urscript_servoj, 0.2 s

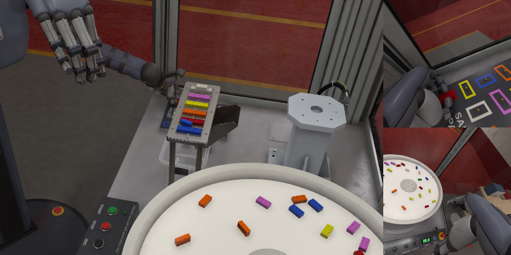R joints 118 10 -80 65 -102 94 -126, 610 -12 1381, 0 0 -100, 100 0 0, 96, tips 15 -12 123, 21 106 124, 4 106 125, -13 107 122, -28 104 102. L joints -35 17 37 92 -10 -63 116, 124 644 734, 25 21 -94, 63 -78 -1, 4, tips 18 -33 107, 18 -59 108, 6 -45 63, -10 -43 56, -22 -42 51. Torso joints 783. Base. Camera 1146 -297 1721, -55 56 -62, 68 73 6
servoj([2.0625, 0.1760, -1.3908, 1.1336, -1.7727, 1.6430, -2.2051]) # right
rq_move(0) # right
set_thumb([0.015, -0.012, 0.123]) # right
set_index([0.021, 0.106, 0.124]) # right
set_middle([0.004, 0.106, 0.125]) # right
set_ring([-0.013, 0.107, 0.122]) # right
set_little([-0.028, 0.104, 0.102]) # right
servoj([-0.6196, 0.2909, 0.6456, 1.6038, -0.1697, -1.1033, 2.0257]) # left
rq_move(244) # left
set_thumb([0.018, -0.033, 0.107]) # left
set_index([0.018, -0.059, 0.108]) # left
set_middle([0.006, -0.045, 0.063]) # left
set_ring([-0.010, -0.043, 0.056]) # left
set_little([-0.022, -0.042, 0.051]) # left
set_torso([0.783])
set_base([0.000, 0.000, 0.0000])

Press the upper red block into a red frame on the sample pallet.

servoj([2.0632, 0.1736, -1.3910, 1.1301, -1.7727, 1.6430, -2.2063]) # right
servoj([-0.6193, 0.2912, 0.6459, 1.6044, -0.1675, -1.1059, 2.0234]) # left
rq_move(247) # left
set_thumb([0.018, -0.032, 0.107]) # left
set_ring([-0.010, -0.042, 0.056]) # left
set_base([0.000, 0.000, 0.0001])
